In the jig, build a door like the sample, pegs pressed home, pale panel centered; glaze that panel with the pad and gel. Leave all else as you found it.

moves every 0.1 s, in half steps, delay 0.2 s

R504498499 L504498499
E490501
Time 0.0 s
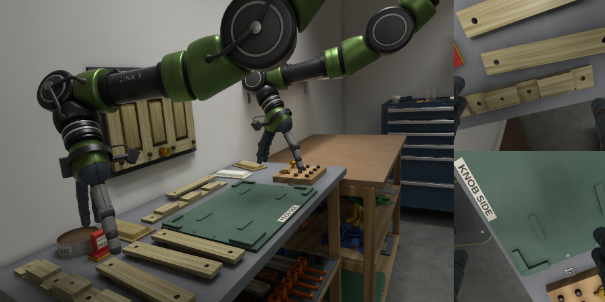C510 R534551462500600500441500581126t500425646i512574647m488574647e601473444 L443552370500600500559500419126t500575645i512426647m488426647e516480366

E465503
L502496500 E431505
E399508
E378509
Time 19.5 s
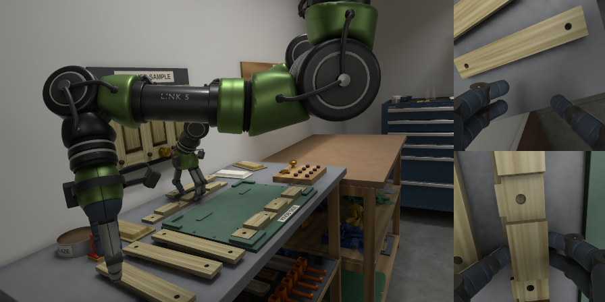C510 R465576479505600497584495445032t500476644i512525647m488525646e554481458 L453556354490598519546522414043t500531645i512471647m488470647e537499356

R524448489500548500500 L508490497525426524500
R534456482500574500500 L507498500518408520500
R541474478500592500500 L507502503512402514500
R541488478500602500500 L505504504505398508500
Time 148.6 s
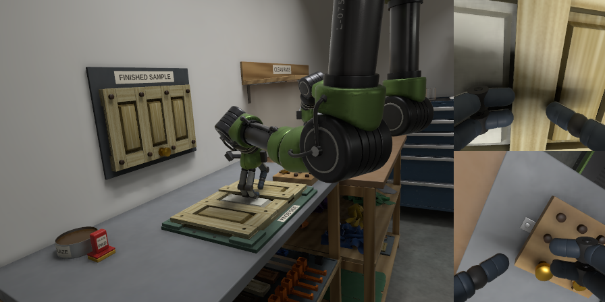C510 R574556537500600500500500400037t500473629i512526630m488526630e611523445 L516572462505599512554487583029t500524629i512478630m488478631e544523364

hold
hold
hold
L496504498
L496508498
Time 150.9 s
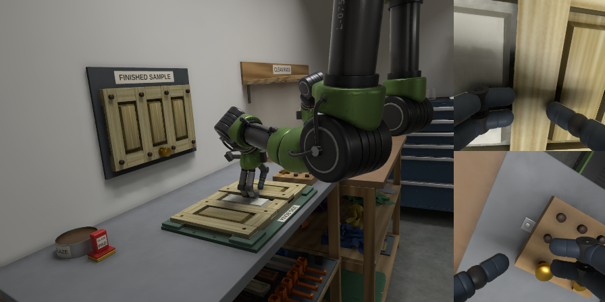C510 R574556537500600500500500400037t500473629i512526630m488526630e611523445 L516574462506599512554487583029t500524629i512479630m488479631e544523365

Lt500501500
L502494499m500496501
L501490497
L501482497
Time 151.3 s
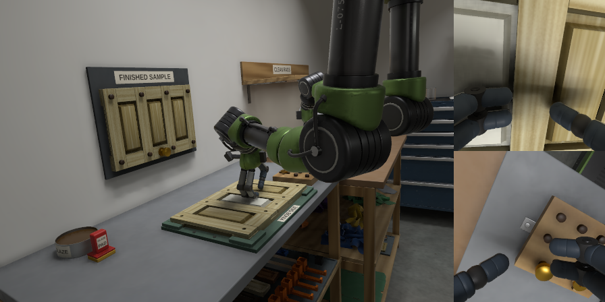C510 R574556537500600500500500400037t500473629i512526630m488526630e611523445 L516574462506599512554487583035t500527629i512475630m488476630e544523365

L501476497i500499500
L501468497
L502466499
L502474499
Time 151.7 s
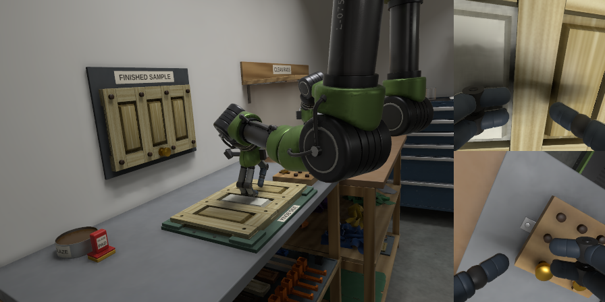C510 R574556537500600500500500400037t500473629i512526630m488526630e611523445 L516571462506599512554487583036t500527629i512475630m488474631e544523365

L502486499
hold
hold
hold
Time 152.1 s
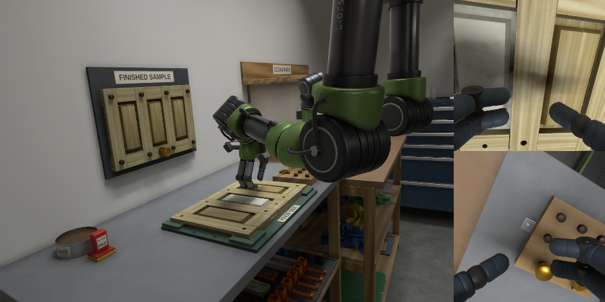C510 R574556537500600500500500400037t500473629i512526630m488526630e611523445 L516567462506599512554487583036t500527629i512474630m488474631e544523365

R493496471503496501500t500508500i500492500m500492500
R483496442503492501500t500502500i500498500m500498500
R468510401500484500500t500510495i500493497m500493497
R458528374500480500500t500504500i500495500m500495500
R453544356504478499500i500496501m500496501
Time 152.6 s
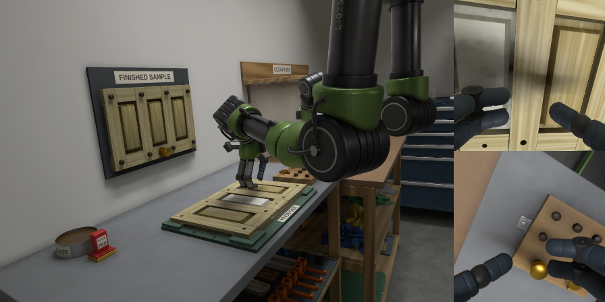C510 R572556532500600501503501400029t500477629i512522630m488523630e614523439 L516567462506599512554487583036t500527629i512474630m488474631e544523365

R456550357511478502500t500501503i500497502m500497502
R464550383511482502500t500503499i500498499m500497499
R474548417507486503500t500512494i500491496m500491496
R486534457t500502499i500498499m500498499
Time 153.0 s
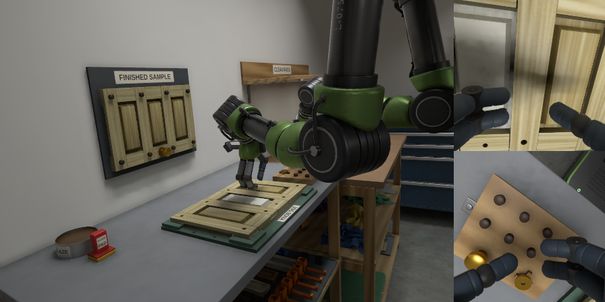C510 R564563508500600505516505401020t500481629i512518631m488518631e632518429 L516567462506599512554487583036t500527629i512474630m488474631e543523365

R495518482t500506497i500495498m500495498
Rt500495504i500503502m500503502
hold
hold
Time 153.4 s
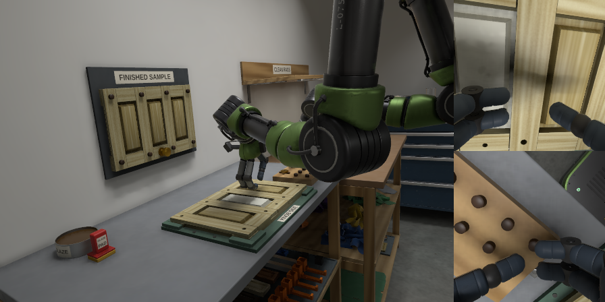C510 R562568500499600507520507402009t500487626i512513628m488513629e636517429 L516567462506599512554487583036t500527629i512474630m488474631e543523365

R499516496501500502500
R496534493
R496544493
R498540497
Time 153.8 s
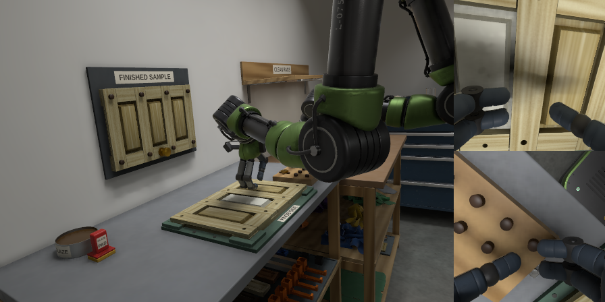C510 R562570500499600507520507402015t500483629i512516630m488516630e636517429 L516567462506599512554487583036t500527629i512474630m488474631e543523365

R501524497
hold
Ri500500501
Rm500501501
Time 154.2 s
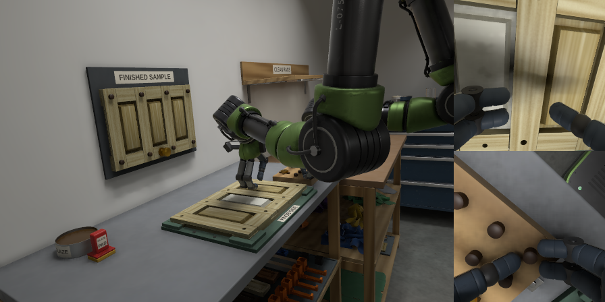C510 R561576500499600507520507402015t500483629i512516630m488516630e636517430 L516567462506599512554487583036t500527629i512474630m488474631e543523365

hold
Rt500504500i500497501m500497501
R503502501t500505500i500496501m500496501
Ri500496501
Rt500505500i500495500m500495500
R504502499t500502500i500498500m500495500
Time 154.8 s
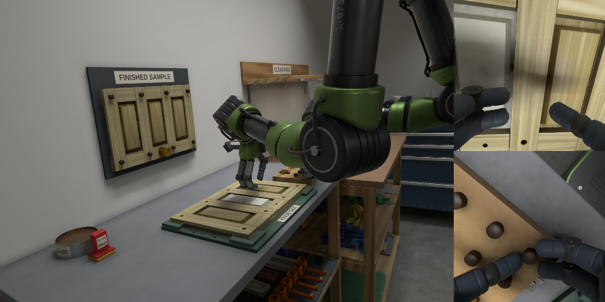C510 R561576500498600507520507402009t500487629i512513630m488513630e636517430 L516567462506599512554486583036t500527629i512474630m488474631e543523365

Rt500499500i500501500m500495500
R503502498t500501500i500499500m500501500
Rt500503498i500498499m500500499
R502500499t500505498i500496499m500499499
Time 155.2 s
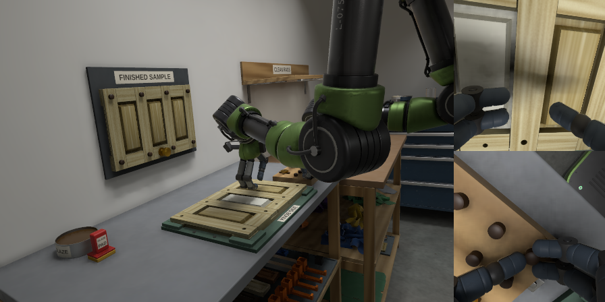C510 R561576500498600507520507402005t500488629i512512630m488508631e636517429 L516567462506599512554486583036t500527629i512474630m488474631e543523365

hold
R503498501m500498499
Rm500498499
Ri500496498
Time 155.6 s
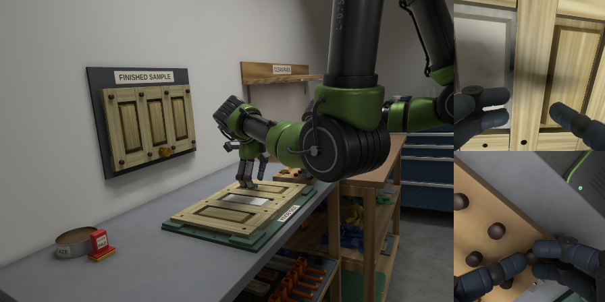C510 R561576500498600507520507402003t500490629i512512630m488509630e636517430 L516567462506599512554487583036t500527629i512474630m488474631e543523365

R502496499
R502492499
R501488497
R501484497
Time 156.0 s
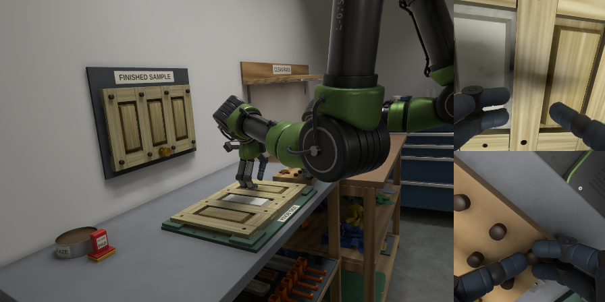C510 R561576500499600507520507402003t500490629i512511631m488509630e636517429 L516567462506599512554487583036t500527629i512474630m488474631e543523365

R501486497
R502488499
hold
R502496499
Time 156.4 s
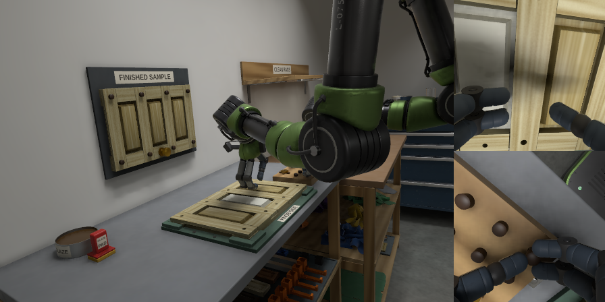C510 R561573500498600507520507402003t500490629i512511631m488509630e636517429 L516567462506599512554487583036t500527629i512474630m488474631e543523365

hold
hold
R501480497 L488480482498498501500
R497462495 L474464460497496502500
R474452479 L447460427492490505500
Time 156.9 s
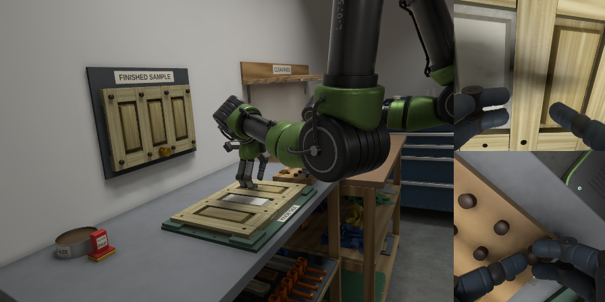C510 R561572500498600507520507402003t500490629i512511631m488509630e636517429 L515566462506599512554487583036t500527629i512474630m488474631e543523365

R445458460 L427472397487486509500
R413472437498500501500 L410482377482482509500
R395486423497500499500 L405488371482482509500
R382494415 L403490370481480508500
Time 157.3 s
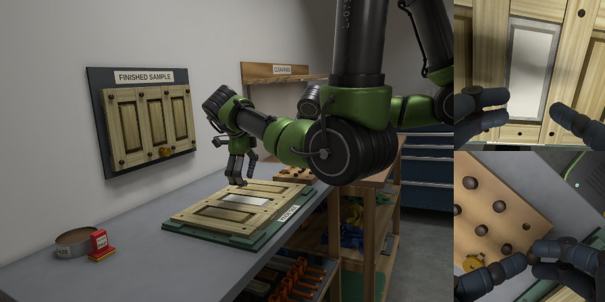C510 R556566496498600507520507402003t500490629i512511631m488509630e636518433 L506561449502600507549493587036t500527629i512474630m488474631e545523362

R378498413497500499500 L404492369481482508500
R380498412 L403494367479482509500
R380498412496500501500 L403492367479482509500
R380498412 L403492367478480507500
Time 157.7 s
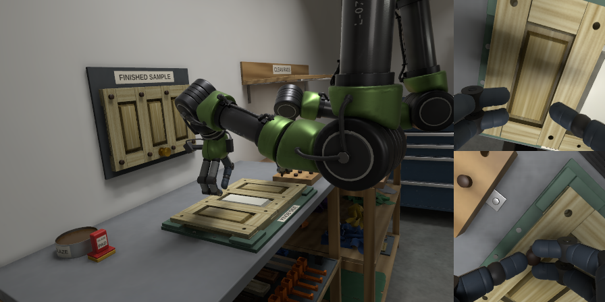C510 R535565482499600506520506402003t500490629i512511631m488509630e626522445 L489559426498600497539504592036t500527629i512474630m488474631e547523358

R380498412 L404492369478480507500
R380498412497500499500 L403492370478480507500
R381498413496500501500 L403492370480482506500
R381498413 L403492370479482504500
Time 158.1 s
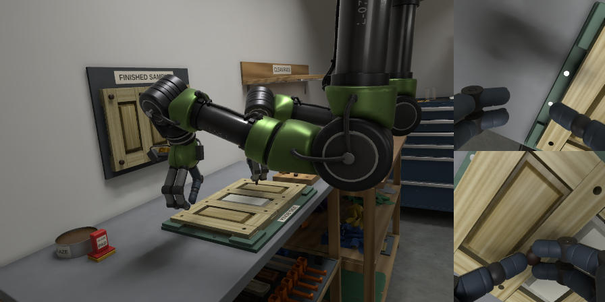C510 R514565466499600505520505402003t500490629i512511631m488509630e606523449 L472558403495599485528516595036t500527629i512474630m488474631e545523358

R381498413 L403492370479482504500
R381498413497500499500 L404492372479482504500
R382498415 L407492377479482504500
R385498415496500501500i500495497m500497499 L422492396482484502500
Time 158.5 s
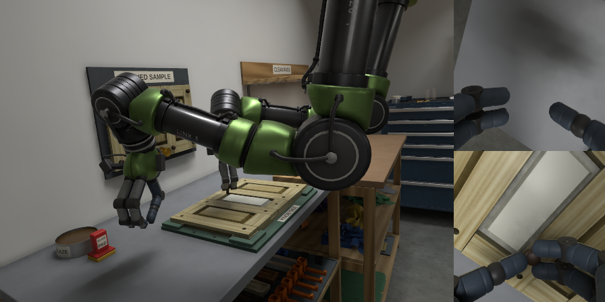C510 R492565451499600503520503402003t500490629i512511631m488509630e584520445 L455557381495596473517527595036t500527629i512474630m488474631e537523359

R390498419 L440494420485488503500
R411500434 L466494453
R435502452
R465504473 L499496496498500501500
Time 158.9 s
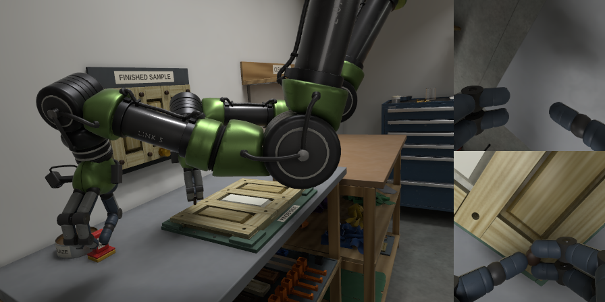C510 R470565435500600502520502402002t500490629i512510630m488508630e558507436 L441556362497593463508537593036t500527629i512474630m488474631e525520358

R488500489
hold
hold
hold
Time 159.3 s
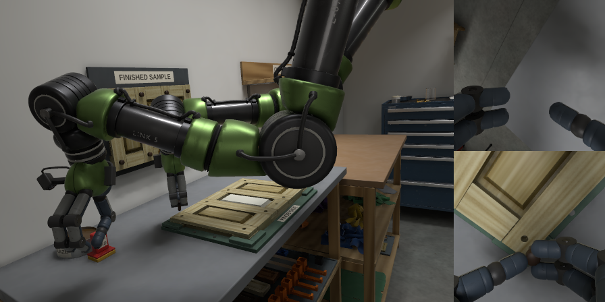C510 R465565431500600501520501402002t500490629i512510630m488508630e552503434 L441556361497593462508538592036t500527629i512474630m488474631e524520358

hold
L503498501
L504498502
R504498502 L507496503
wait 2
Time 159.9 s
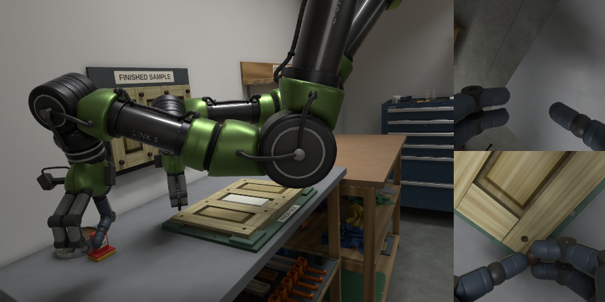C510 R465565431500600501520501402002t500490629i512510630m488508630e553503434 L440556361497593462508538592036t500527629i512474630m488474631e524520358

hold
hold
R503506508
R503512515
R503516515
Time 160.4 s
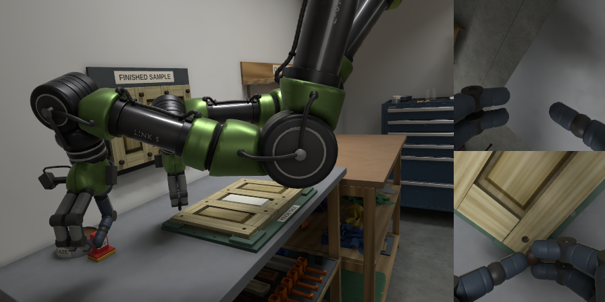C510 R465565432500600501520501402002t500490629i512510630m488508630e553504434 L441556362497593462508538592036t500527629i512474630m488474631e524520358

R502516511
R502514503
R501512502
R503508501
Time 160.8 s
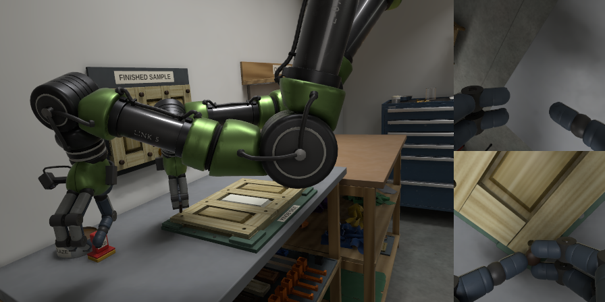C510 R465568434500600501520501402002t500490629i512510630m488508630e553504435 L441556362497593462508538592036t500527629i512474630m488474631e524520358

R503506501
R503508501
R503508501
Rt500502500i500497499m500497498
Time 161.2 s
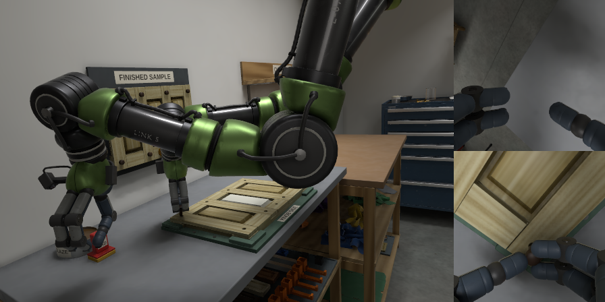C510 R465570434500600501520501402002t500490629i512510630m488508630e553503435 L441556362497593462508538592036t500527629i512474630m488474631e524520358

hold
R503500501
hold
hold
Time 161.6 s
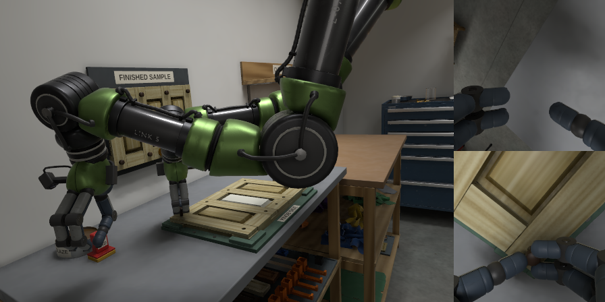C510 R465571434500600501520501402002t500489629i512510630m488508630e552503435 L441556362497593462508538592036t500527629i512474630m488474631e524520359

hold
R503498501
Rt500503498
hold
Rt500503499m500498498
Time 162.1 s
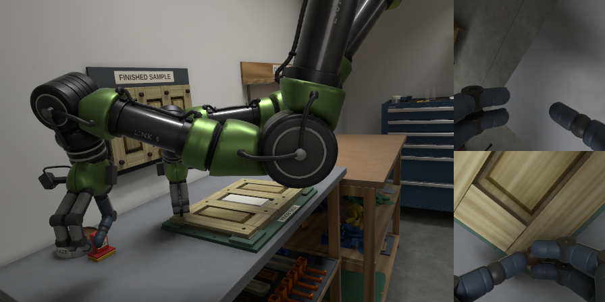C510 R465571434500600501520501402002t500489629i512510630m488508630e553503435 L441556362497593462508538592036t500527629i512474630m488474631e524520359

Rt500502499
hold
Rt500502499i500498499m500498499
Rt500501500i500499500m500499500
Rt500499500i500501500m500501500
Rt500498500i500502500m500502500
Rt500496500i500504500m500504500
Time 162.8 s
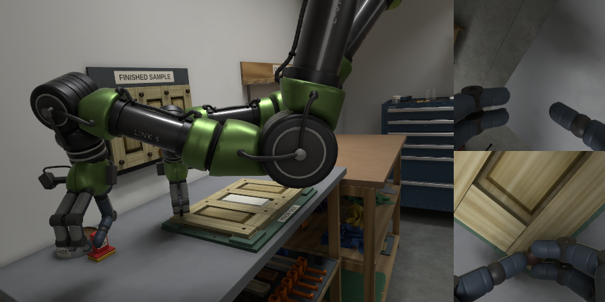C510 R465571434500600501520501402003t500489629i512510630m488508630e553503435 L441556362497593462508538592036t500527629i512474630m488474631e524520358

Rt500495500i500505500m500505500
Ri500506500m500507500
Rt500497500i500502500m500505500
Rm500503500
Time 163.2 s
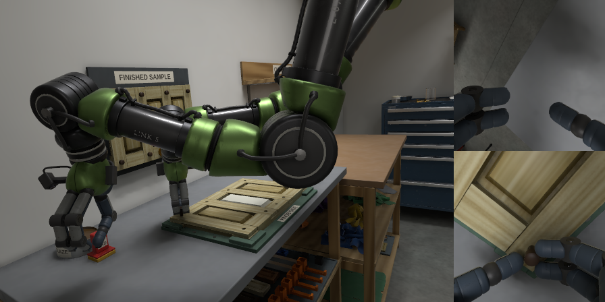C510 R465571434500600501520501402011t500485629i512514630m488512630e552503435 L441556362497593462508538592036t500527629i512474630m488474631e524520358

Ri500500501
hold
R503494501
R503490501
R503482501
R503476501
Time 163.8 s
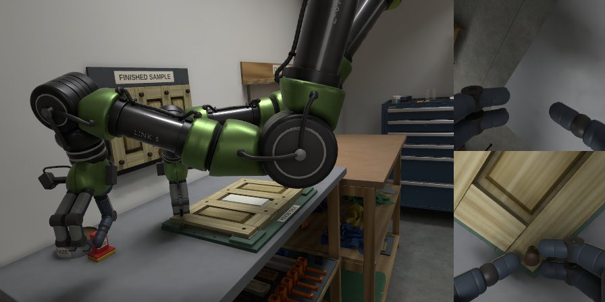C510 R465571434500600501520501402016t500483629i512516631m488516630e553503435 L441556362497593462508538592036t500527629i512474630m488474631e524520358

R503474501
R503474501
hold
hold
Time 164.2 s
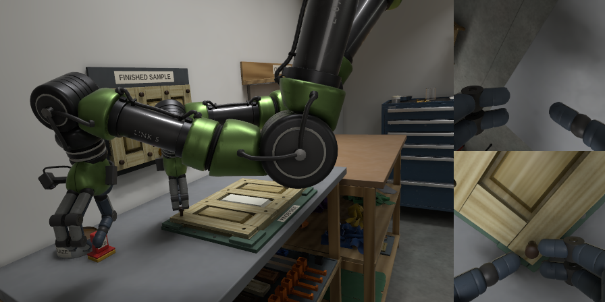C510 R465568434499600501520501402016t500483629i512517631m488516630e553504435 L441556362497593462508538592036t500527629i512474630m488474631e524520358

hold
hold
R523488516
R546482537
R582484566
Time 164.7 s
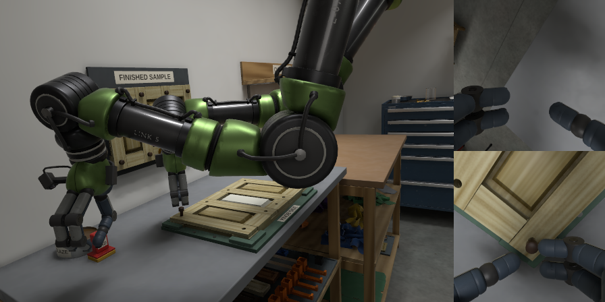C510 R465566434500600501520501402016t500483629i512517631m488516630e554504436 L441556362497593462508538592036t500527629i512474630m488474631e524520358

R606494586503500501500 L504498502
R624504598
R629508602
R629510602
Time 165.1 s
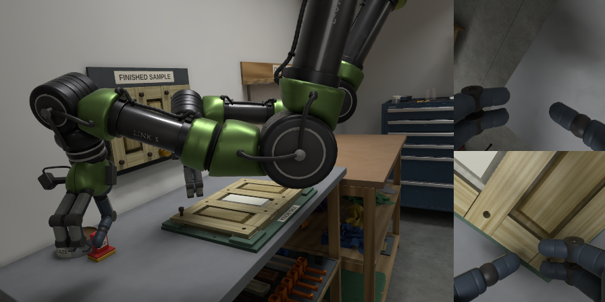C510 R476563443499600501520502402016t500483629i512517631m488516630e565512440 L441556362497593462508538592036t500527629i512474630m488474631e524520358

R627510603503500501500
R627510603
R627510603504500499500
R629510602
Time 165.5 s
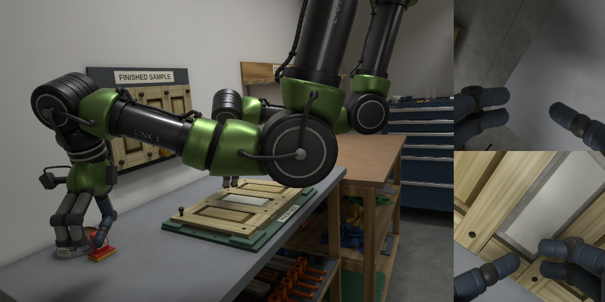C510 R498565461499600502520503402016t500483629i512517631m488516630e588521447 L441556362497593462508538592036t500527629i512474630m488474631e524520359

R629510602504500499500
R629510602
R626508601504500499500
R626508601
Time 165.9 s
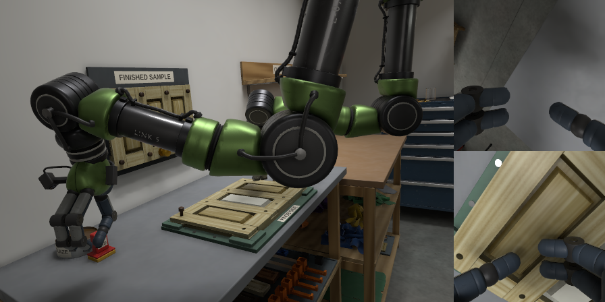C510 R523567481499600504520504402016t500483629i512516631m488516630e614523448 L441556362497593462508538592036t500527629i512474630m488474631e524520358

R622512599504500499500
R605522584
R583532565
R549538537
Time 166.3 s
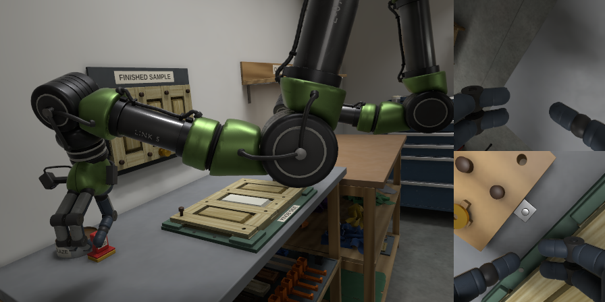C510 R542569497499600505520505402016t500483629i512516631m488516630e625522441 L441556362497593462508538592036t500527629i512474630m488474631e524520359

R524538518
R506526506
hold
hold
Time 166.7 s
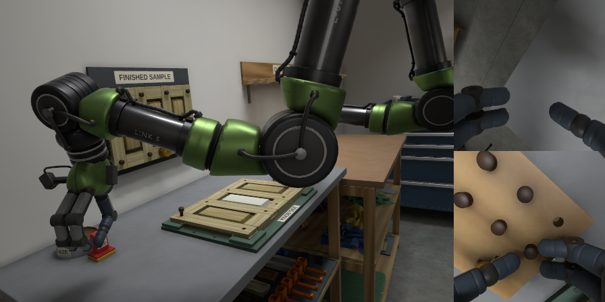C510 R553575506499600506520506402016t500483629i512516631m488516630e628520435 L441556362497593462508538592036t500527629i512474630m488474631e524520359

R502502499
Rm500500501
Rt500504500i500496500m500496500
Rt500505500
R501502497i500495500m500496500
Rt500505500i500496500m500496500
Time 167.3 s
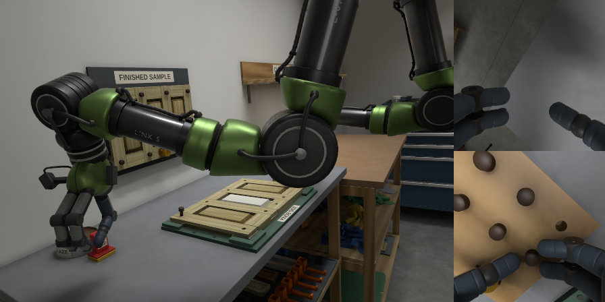C510 R553576506499600506520506402013t500485629i512515630m488515630e628520435 L441556362497593462508538592036t500527629i512474630m488474631e524520359

Rt500504501i500496501m500496501
Rt500500501i500496501m500496501
Rt500500499i500500499m500500499
R502502499t500503497i500499498m500499498
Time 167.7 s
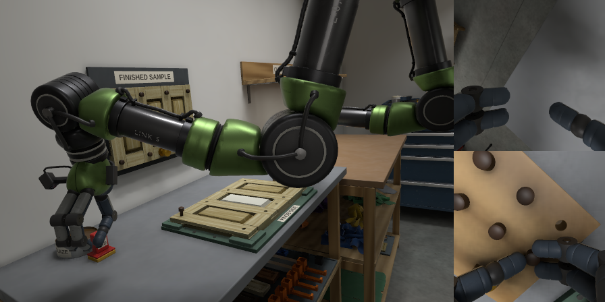C510 R553576506499600507520507402005t500489629i512511630m488511630e628520435 L441556362497593462508538592036t500527629i512474630m488474631e524520359

Rt500505497i500499498m500499498
Rt500504498
R502498499t500502499
R502496499 L502498499
